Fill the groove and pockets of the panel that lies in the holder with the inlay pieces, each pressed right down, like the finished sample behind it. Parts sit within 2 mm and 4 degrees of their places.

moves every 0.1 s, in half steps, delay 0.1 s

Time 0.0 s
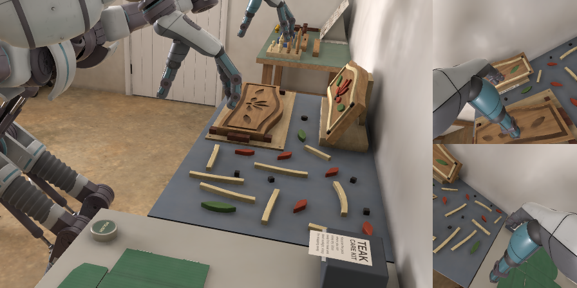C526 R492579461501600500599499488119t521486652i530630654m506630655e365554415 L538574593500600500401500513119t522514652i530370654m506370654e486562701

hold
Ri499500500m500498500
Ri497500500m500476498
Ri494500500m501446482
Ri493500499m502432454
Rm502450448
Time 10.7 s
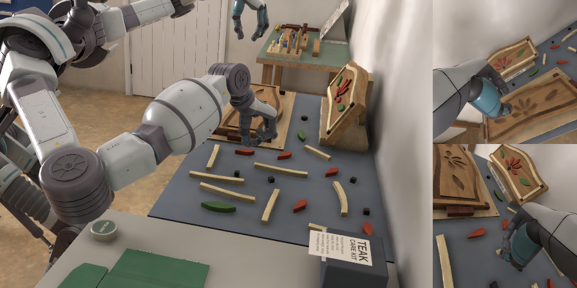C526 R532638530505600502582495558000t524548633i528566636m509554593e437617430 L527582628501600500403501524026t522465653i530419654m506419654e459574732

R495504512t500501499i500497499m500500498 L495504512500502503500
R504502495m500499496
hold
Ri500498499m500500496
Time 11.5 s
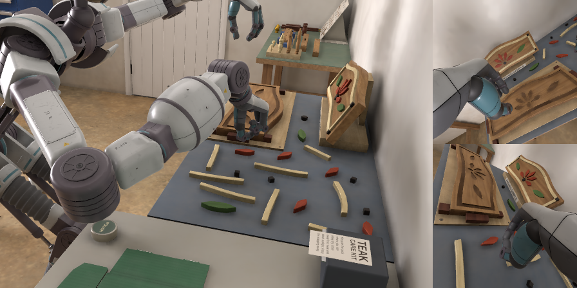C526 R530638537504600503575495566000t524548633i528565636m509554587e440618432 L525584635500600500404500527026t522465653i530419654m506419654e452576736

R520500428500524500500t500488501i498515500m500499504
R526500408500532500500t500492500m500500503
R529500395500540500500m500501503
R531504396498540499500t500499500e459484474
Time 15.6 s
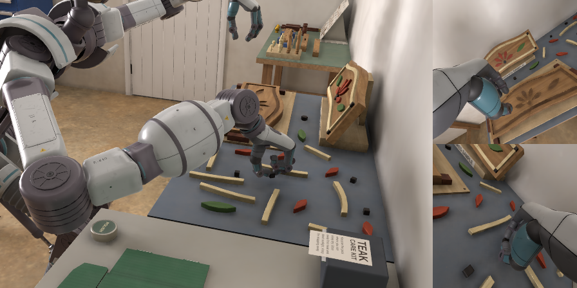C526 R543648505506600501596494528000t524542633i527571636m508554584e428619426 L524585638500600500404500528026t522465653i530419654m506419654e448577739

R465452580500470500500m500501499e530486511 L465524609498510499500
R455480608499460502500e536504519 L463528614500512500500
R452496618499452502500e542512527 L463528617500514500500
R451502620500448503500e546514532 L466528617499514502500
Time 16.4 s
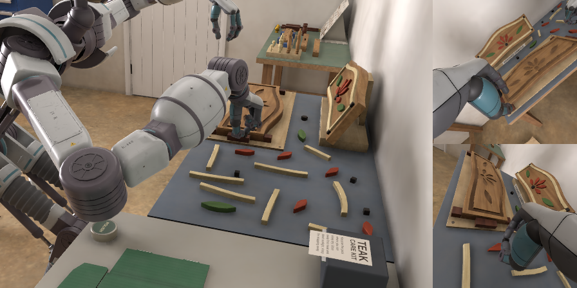C526 R525638547504600503563495577001t524542633i527571636m508555583e445619436 L509596685500600500411500545026t522465653i530419654m506419654e397586754

R454506612500456503500 L464530616502514501500e420516499
R460508596502466501500 L463530617500514500500e431514495
R472512565502480501500 L463528617500514503500
R485514534502490501500 L463528614502512501500
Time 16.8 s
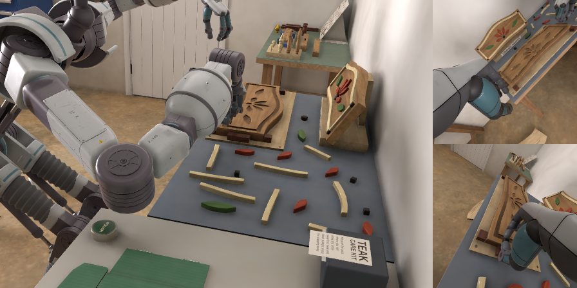C526 R515639571503600504536496593001t524542633i527571636m508555583e458622449 L501603710501600500416501554026t522465653i530419654m506419654e379589754

R494508513 L466524604502510501500
L471522592502508501500e473506496
L478516568502506501500e484510497
R502502501 L487510541
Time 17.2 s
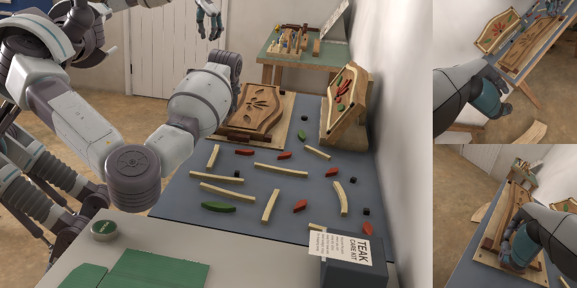C526 R513641575502600504531495595001t524542633i527571636m508555583e460624452 L494608733500600499421501561026t522465653i530419654m506419654e369590753

L496504517
hold
hold
hold
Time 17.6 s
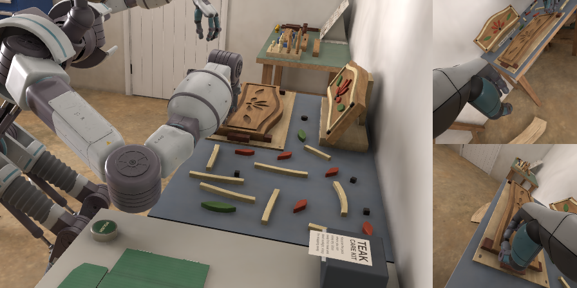C526 R513641575502600504532495595001t524542633i527571636m508555583e460625452 L492609739500600500422500562026t522465653i530419654m506419654e368591752

hold
hold
R500506500501500498500
R500512503504502498500
R500512503
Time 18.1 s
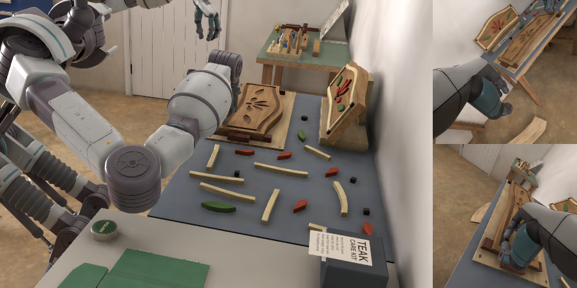C526 R513642576503600505532495595001t524542633i527571636m508555583e460625452 L492609739500600500422500562026t522465653i530419654m506419654e368591752

R500508500
R500504500
hold
hold
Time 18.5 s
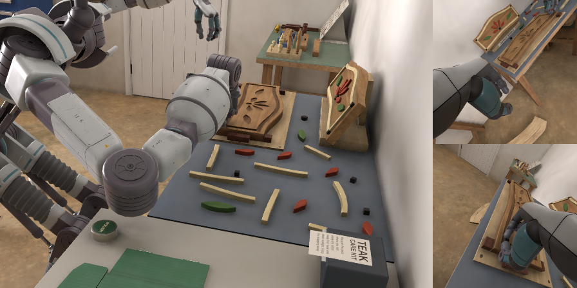C526 R513643576503600506532493594001t524542633i527571636m508555583e459627451 L492609739500600500422500562026t522465653i530419654m506419654e368591752

R500504500
R500506500
R500508500
R500508500t500502500
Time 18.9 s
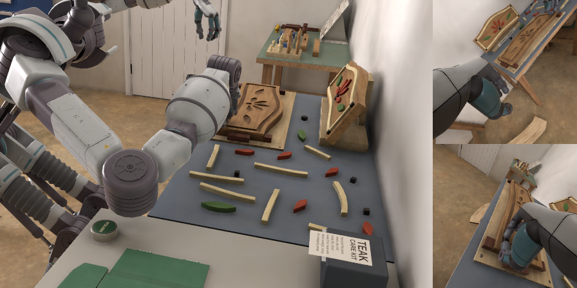C526 R513644576503600506532493594001t524542633i527571636m508555583e458627451 L492609739500600500422500562026t522465653i530419654m506419654e368591752

Rt500501500i500499500
Rt500499500i500501500
hold
Ri500501500
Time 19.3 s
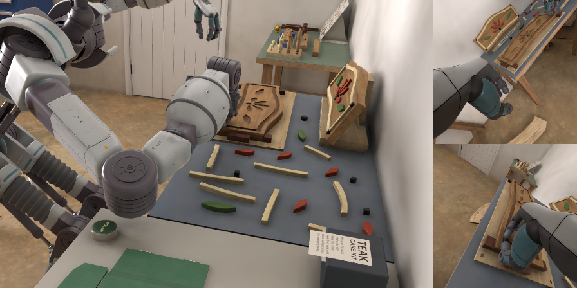C526 R513645576503600506532493594002t524541634i527572636m508555583e458627451 L492609739500600500422500562026t522465653i530419654m506419654e368591752

Rt500499500i500501500
Rt500496500i499503500
Ri499504500
Ri499505500m500500503
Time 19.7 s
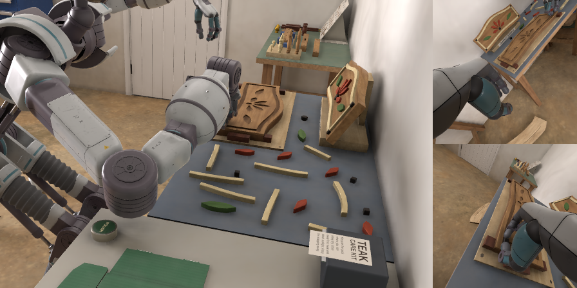C526 R513645576503600506532493594005t524539633i527574636m508555583e458627451 L492609739500600500422500562026t522465653i530419654m506419654e368591752

Rt500499500m500499506
Rt500501500m500500507
Ri500500499m500500506
R500498500m500500504
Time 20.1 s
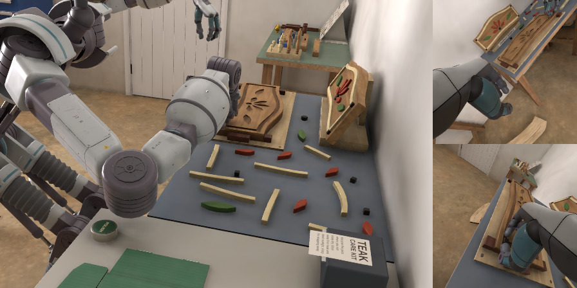C526 R513645576503600506532493594008t524538633i526578636m508554589e458627451 L492609739500600500422500562026t522465653i530419654m506419654e368591752

R500486500
R500474497m500500502
R497480485
R494496472e481490476
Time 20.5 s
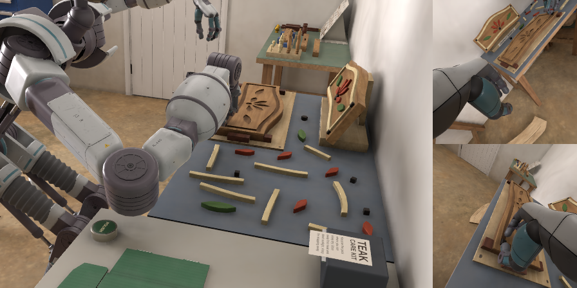C526 R513642575503600506532493594007t524538633i526578635m508554592e459626451 L492609739500600500422500562026t522465653i530419654m506419654e368591752

R496512476
R499520489
R500516500
hold
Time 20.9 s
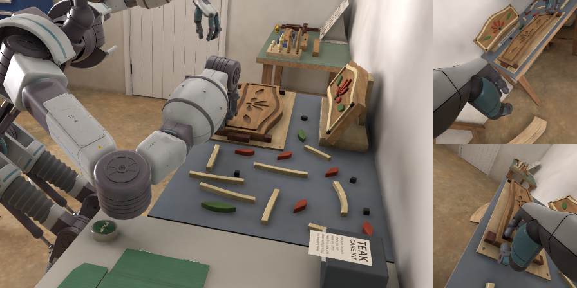C526 R512644571503600507532493594007t524538633i526577634m508554593e455626448 L492609739500600500422500562026t522465653i530419654m506419654e368591752

hold
Ri499502502
Rt500498500i499504502
R501496498t500494500i499509502
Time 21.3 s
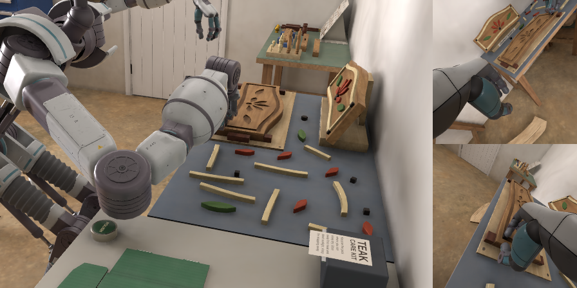C526 R512644572503600507532493594007t524538633i526577634m508554593e455626448 L492609739500600500422500562026t522465653i530419654m506419654e368591752

R501488498t500491500i498514501
R502472501493496502500t500489500i498516500
R500460503486492504500t500489502i498510501
R499456504479490506500t498489508i498508507
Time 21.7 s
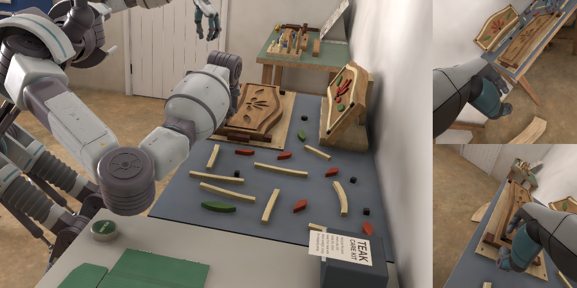C526 R512640571502600503530496595025t524528633i524592635m508554593e457624448 L492609739500600500422500562026t522465653i530419654m506419654e368591752

R496464502475488508500t497489513i498504511
R494476498481490505500t498491515i498509516
R491490492487494503500t502491512i499506512
Rt502495507
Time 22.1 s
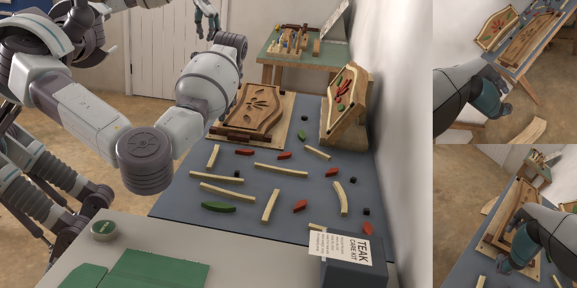C526 R511633571499599489523511597043t521515648i522603651m508554593e466615454 L492610739500600500422500562026t522465653i530419654m506419654e368591752

R497498497i500501502
Rt501500501
Rt501499500
Rt498499500
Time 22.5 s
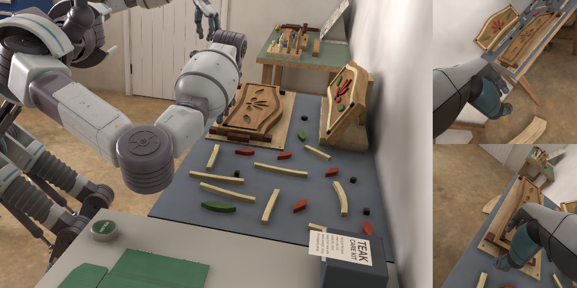C526 R510633570498599487523513597048t524512653i521605654m508554593e466614455 L492609739500600500422500562026t522465653i530419654m506419654e368591752

hold
hold
hold
R501514498
R501526498500500503500
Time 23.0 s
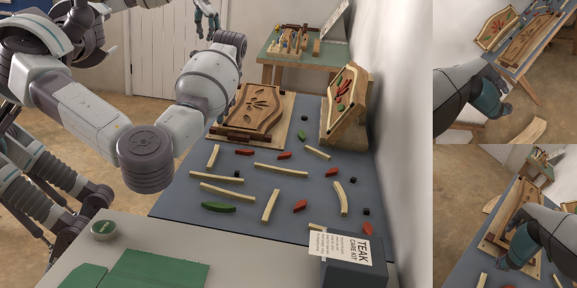C526 R510633570498599487523513597049t522510653i521605654m508554593e466614455 L492609739500600500422500562026t522465653i530419654m506419654e368591752

R501526498
R501518498
R500510497
R498504493
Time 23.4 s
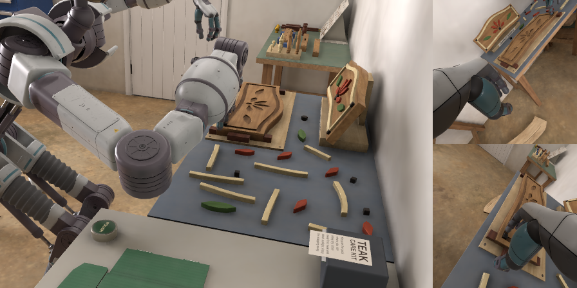C526 R511638570497599488523513597049t522511653i521605654m508554593e465617454 L492609739500600500422500562026t522465653i530419654m506419654e368591752

R498500490
R498500490
hold
R500498500
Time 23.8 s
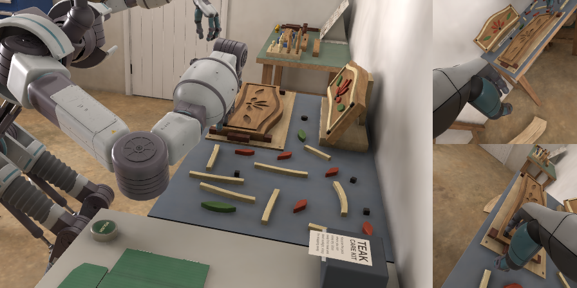C526 R510639568497599488523513597049t522511653i521606654m508554593e464617453 L492609739500600500422500562026t522465653i530419654m506419654e368591752

R500490503e504488498
R500484500
R497484487
R495488478
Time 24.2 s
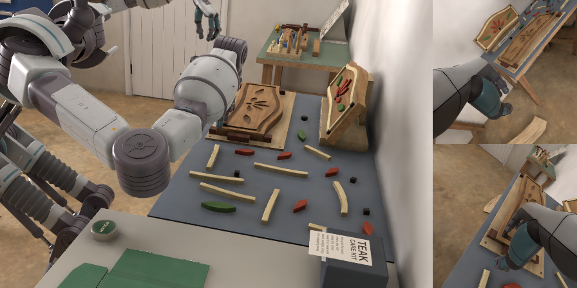C526 R510636568497599487523513597049t522511653i521605655m508554593e464615453 L492609739500600500422500562026t522465653i530419654m506419654e368591752

R495496481
R498504493
R500512500
R502514501
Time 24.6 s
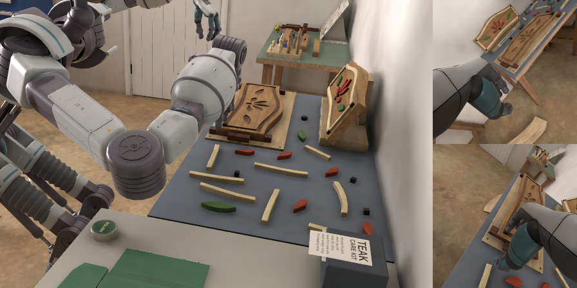C526 R509636565497599488523513597049t522511653i521605655m508554593e462615450 L492609739500600500422500562026t522465653i530419654m506419654e368591752

hold
R500502500
R500486500
R500468500
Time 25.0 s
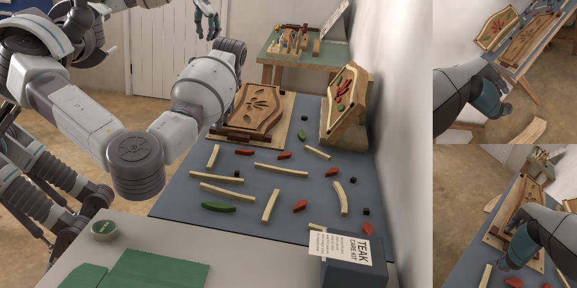C526 R509637565497599488523513597049t522511653i521605654m508554593e462616450 L492609739500600500422500562026t522465653i530419654m506419654e368591752

R500472500
hold
hold
hold
hold
